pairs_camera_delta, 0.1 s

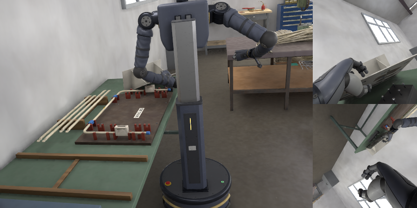R 620 -368 2075, 13 -39 91, -89 37 28, 34, tips 15 22 124, 24 71 126, 6 72 125, -10 40 66, -22 40 59. L 66 -213 2236, -21 20 96, 45 89 -8, 30, tips 15 -24 125, 24 -70 125, 6 -67 126, -10 -40 66, -22 -39 60. Base. Camera 1562, -11 -92 -37

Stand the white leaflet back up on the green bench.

R: grip=+1 thumb thumb_x=+0 thumb_y=+0 thumb_z=+0 middle middle_x=+0 middle_y=+0 middle_z=+0 little little_x=+0 little_y=+0 little_z=+0 | L: grip=-9 thumb thumb_x=+0 thumb_y=-5 thumb_z=+0 index index_x=+0 index_y=+4 index_z=+0 middle middle_x=+0 middle_y=+6 middle_z=+0 little little_x=+0 little_y=+0 little_z=+0 | base forward=+0 left=+0 turn_left=+0.0
